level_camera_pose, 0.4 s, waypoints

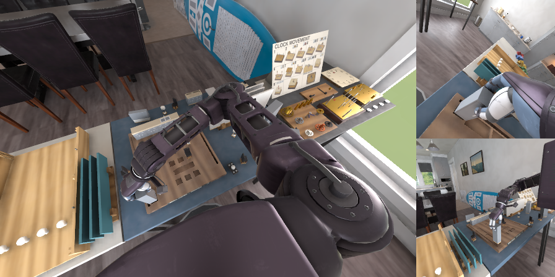R -223 493 93, 0 100 0, -90 0 -44, 27, tips 13 20 104, 20 59 105, 6 59 105, -9 35 47, -18 35 43. Base. Head -25 58. Camera 629, 0 85 53, 100 0 0
R444623273500600500410500456027t500500500i500500500m500500500r500500500l500500500 B500500500 E500500

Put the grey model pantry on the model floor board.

R444625273500600500410500456012t502520493i499488497m499489496 E501500
